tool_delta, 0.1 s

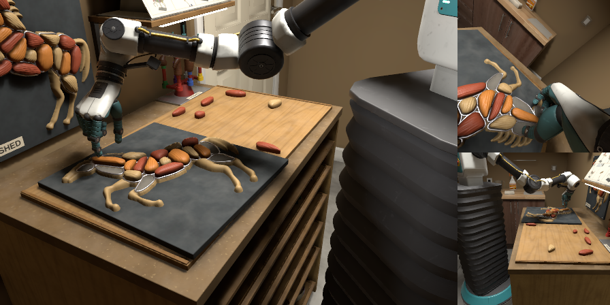R -274 386 762, 0 100 1, -39 0 -92, 34, tips 15 13 125, 15 81 126, 6 43 74, -10 40 66, -21 40 59. Base. Camera 471, -1 47 88, 100 1 0

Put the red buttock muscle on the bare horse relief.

R502491497499500518524t500483500i500516500m500500499r500500500l500500500 B500500500
